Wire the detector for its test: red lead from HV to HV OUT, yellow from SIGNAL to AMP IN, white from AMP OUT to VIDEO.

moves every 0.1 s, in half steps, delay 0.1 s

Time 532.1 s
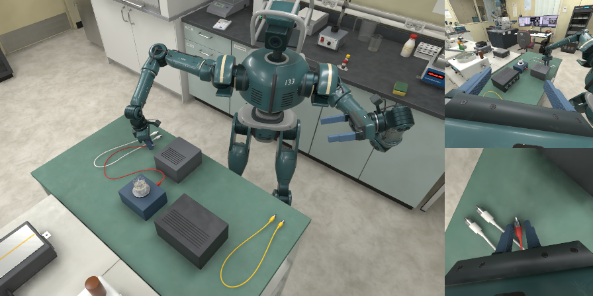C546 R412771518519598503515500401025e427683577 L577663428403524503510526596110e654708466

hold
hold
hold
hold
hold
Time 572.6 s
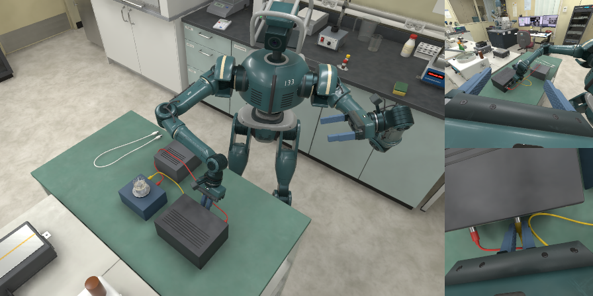C546 R479763420476593472423499563013e443701491 L577663428403524503510526596110e654709466

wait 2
R495500493
R500500498
R502500500
R504500502
hold
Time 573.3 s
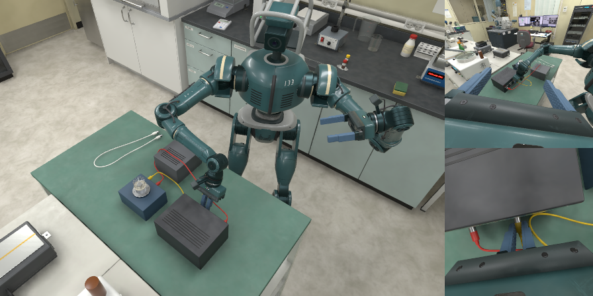C546 R479763420475592470423500564013e443701491 L576663428403524503510526596110e654709465

hold
R502500500
R500500500500500500514
hold
hold
R500500500
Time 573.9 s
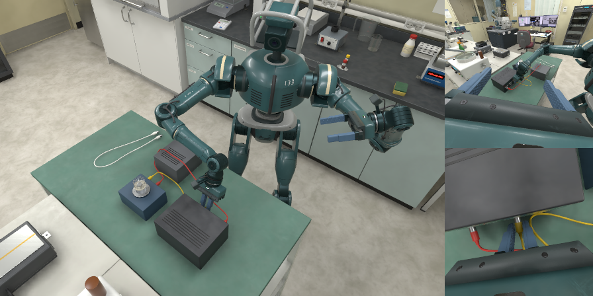C546 R479763420475592470423500564022e443701491 L576663428403524503510526596110e654709466

hold
hold
R500490502
R502476504
R505450507
R507428509
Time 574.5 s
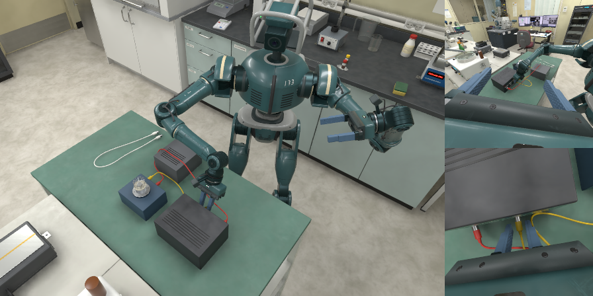C546 R480759421475592470423500564027e442700491 L576663428403524503510526596110e654709466

R506406505
R502398502e498448498
R500402502
R500418502
R500442500
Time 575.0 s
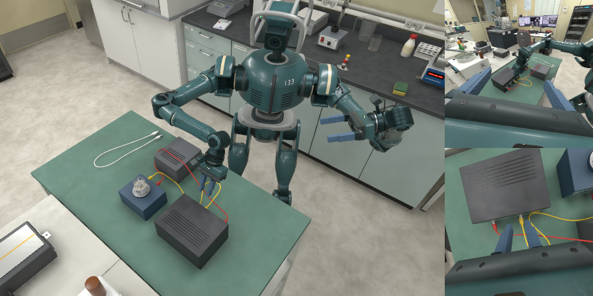C546 R481734422475592470423500564027e441689491 L576663428403524503510526596110e654709466

R500464498
R500484500
hold
hold
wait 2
B499501500
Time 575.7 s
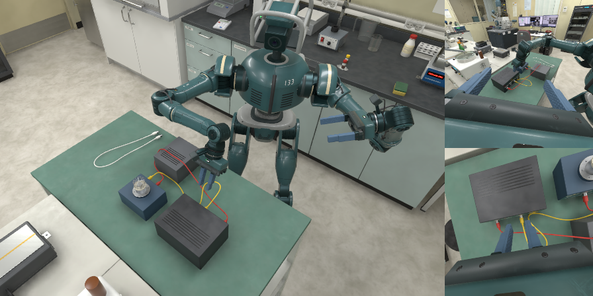C546 R481727422475592470423500564027e442685491 L576663428403524503510526596110e654709466

B497504497
B492511492
B486519487
B482525483
B479530479
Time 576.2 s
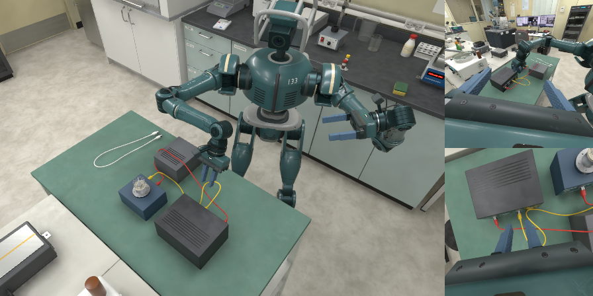C546 R483728427475592471425500566027e445685496 L579663431403524506513526596110e657709466

B477532477
B477532477
B479530479
B482527482
B486520486
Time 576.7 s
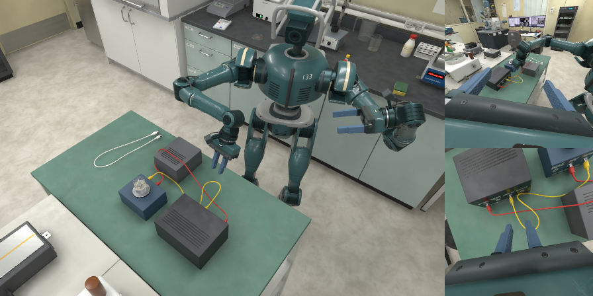C546 R492727442472592473430500572027e460685514 L588663438404524514520526594110e668709467

B491513491
hold
hold
hold
hold
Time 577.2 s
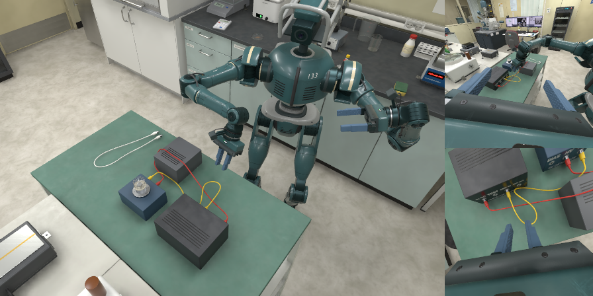C546 R495728446472592473432500573027e466685520 L591663439404524516522526594110e672709467

hold
hold
hold
R495500506502496500505
R488502513504488500500
R475504525506476499500
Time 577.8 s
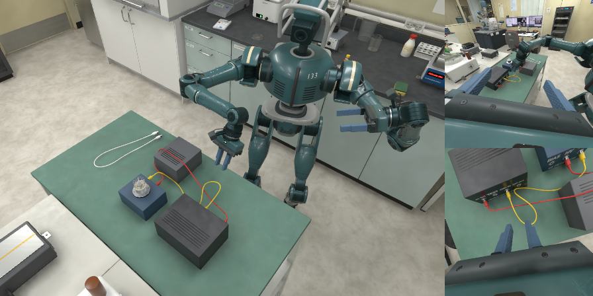C546 R495728446472592474431500572028e465685520 L591663439404524516522526594110e672709467

R463508538510464499500
R447510554514450502500
R436510565515438506500
R429512572515432512500
R425512576514428516500
